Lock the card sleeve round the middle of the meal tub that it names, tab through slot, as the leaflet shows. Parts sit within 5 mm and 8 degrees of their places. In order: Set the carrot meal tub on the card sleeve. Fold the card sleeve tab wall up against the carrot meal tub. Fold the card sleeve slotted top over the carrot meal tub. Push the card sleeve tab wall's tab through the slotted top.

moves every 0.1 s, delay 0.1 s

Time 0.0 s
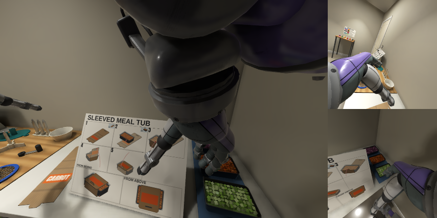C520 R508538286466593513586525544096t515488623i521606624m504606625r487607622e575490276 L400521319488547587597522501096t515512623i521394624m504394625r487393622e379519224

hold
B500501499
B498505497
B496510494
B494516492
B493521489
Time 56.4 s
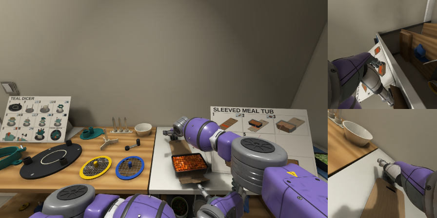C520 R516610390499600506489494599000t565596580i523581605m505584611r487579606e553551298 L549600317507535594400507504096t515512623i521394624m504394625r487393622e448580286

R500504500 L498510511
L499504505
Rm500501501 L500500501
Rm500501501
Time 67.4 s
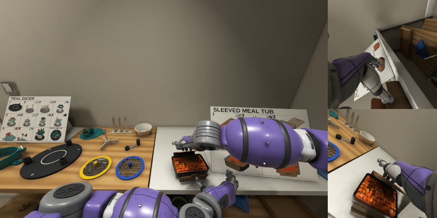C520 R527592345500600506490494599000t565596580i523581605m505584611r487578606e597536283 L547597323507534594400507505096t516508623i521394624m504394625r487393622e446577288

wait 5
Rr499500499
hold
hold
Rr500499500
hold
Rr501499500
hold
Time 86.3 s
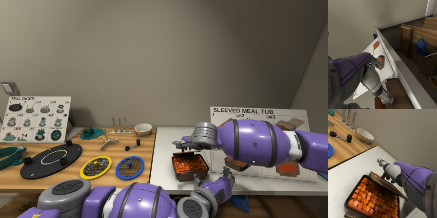C520 R528596351499600506491494599000t565596580i519585626m505584611r487578606e595539285 L547597327507534594400507505096t516508623i521394624m504394625r487393622e445575289

Ri500500501
Ri504504501 Lt500499500
Ri505509500 Lt500499500
Ri505511499 Lt500499500
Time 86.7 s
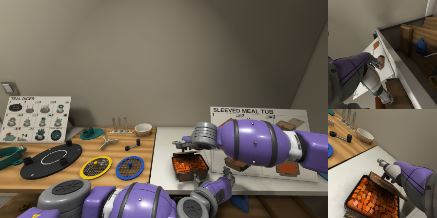C520 R528596351500600506491494599000t565596580i520587627m505584611r487578606e595539285 L547597327507534594400507505096t516508623i521394624m504394625r487393622e445575289

Ri505511498 Lt500500501
Ri502509498 Lt500500501
Ri498503500 Lt500501500
Ri497499501 Lt500500499
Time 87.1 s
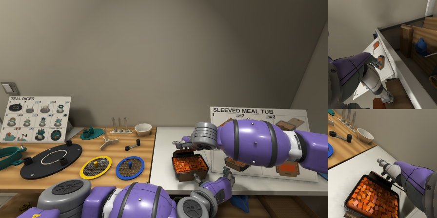C520 R528596351500600506491494599000t565596580i524601625m505584611r487578606e595539285 L547597327507534594400507505096t516508624i521394624m504394625r487393622e445575289

Ri497499501
Ri499503499
Ri499506498
Ri500505498
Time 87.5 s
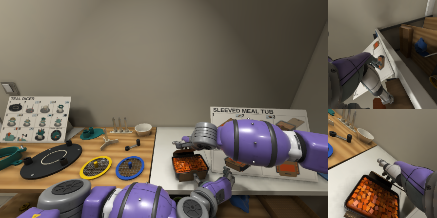C520 R528596351500600506491494599000t565596580i521601626m505584611r487578606e595539285 L547597327507534594400507505096t516508623i521394624m504394625r487393622e445575289

hold
hold
hold
hold
hold
hold
hold
hold
hold
hold
hold
hold
hold
hold
hold
hold
hold
hold
Lt499500500
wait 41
Lt500500501
hold
hold
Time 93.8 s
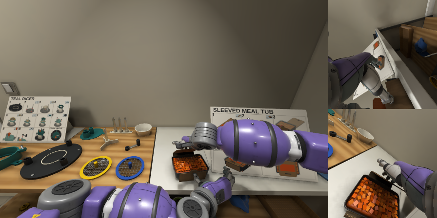C520 R528596351500600506491494599000t565596580i521602625m505584611r487578606e595539285 L547597327507534594400507505096t516508623i521394624m504394625r487393622e445575289

hold
Lt500500499
hold
Lt500499500
hold
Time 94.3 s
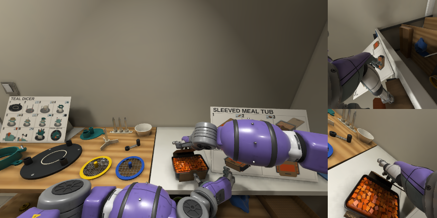C520 R528596351500600506491494599000t565596580i521602625m505584611r487578606e595539285 L547597327507534594400507505096t516508623i521394624m504394625r487393622e445575289

hold
hold
hold
hold
hold
hold
hold
hold
hold
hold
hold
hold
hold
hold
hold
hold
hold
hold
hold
Lt499500500
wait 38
R503498501493500499500
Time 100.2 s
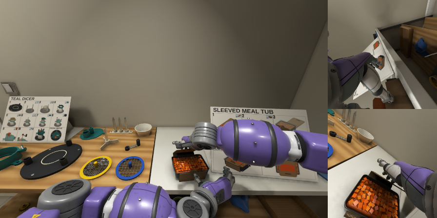C520 R528596351500600506491494599000t565596580i521604625m505584611r487578606e595539285 L547597327507534594400507505096t516507623i521394624m504394625r487393622e445575289

R505496501485500499500
R505494501482500499500
R505494500483500498500
R504495499485500498500
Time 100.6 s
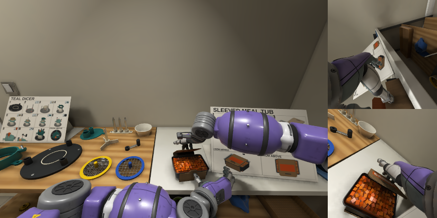C520 R530594351501599487491513599000t565596580i521604625m505584611r487578606e592536286 L547597327507534594400507505096t516507623i521394624m504394625r487393622e445575288

R504495498488500499500
R503496494
R503495490501500500500i500502499
R502496487505500500500i500503499
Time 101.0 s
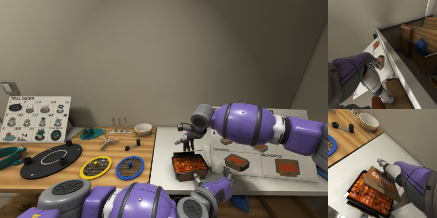C520 R531592348503597475491525596000t565596580i521605624m505585611r487578606e590534287 L547597327507534594400507505096t516507623i521394624m504394625r487393622e445575288

R502497485507500501500i499503499e515494490
R502499484507500501500i499505498e516496489
R502500485507500501500i499502499
R502502486506500500500i500499501
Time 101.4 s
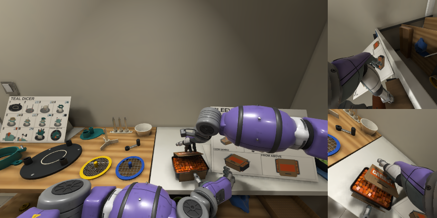C520 R532591342502599485491515598000t565596580i520610623m505585611r487578606e597533283 L547597327507534594400507505096t515507623i521394624m504394625r487393622e445575289

R501502488504500500500i501497501 Lt501500500
R501502490502500500500i501494502
R500501493i502495502
Ri501495502
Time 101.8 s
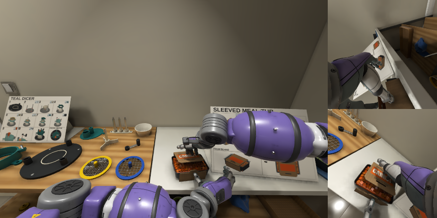C520 R532591338501599490491510599000t565596580i521606624m505585611r487578606e600533281 L547597327507534594400507505096t516507623i521394624m504394625r487393622e445575289

R500500499i501495502
Ri500495502 Lt499500500
Ri499496501
Ri498499500
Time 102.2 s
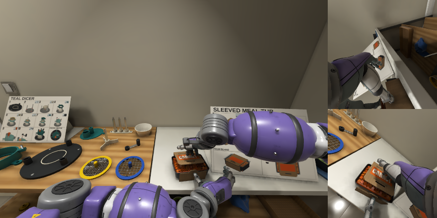C520 R532591338501599490491510599000t565596580i522603625m505585611r487578606e600533281 L547597327507534594400507505096t516507623i521394624m504394625r487393622e445575289

Ri497500500
Ri497497501
Ri497496501
Ri499498500
